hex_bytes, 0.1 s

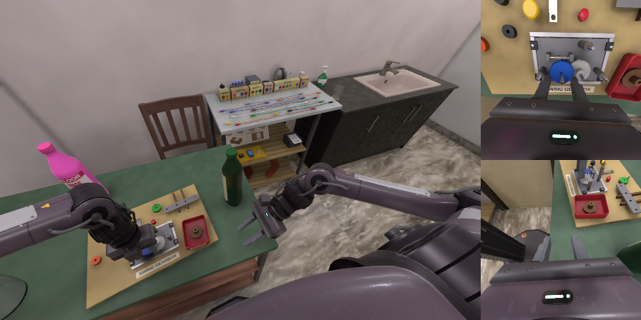R 13 574 217, -70 64 -30, -39 0 92, 40. L -294 618 180, 0 100 0, 91 0 41, 40. Base. Camera 665, 0 73 68, 100 0 0

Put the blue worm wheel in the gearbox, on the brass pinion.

800800800800800800A2E800800800800800800811800800800
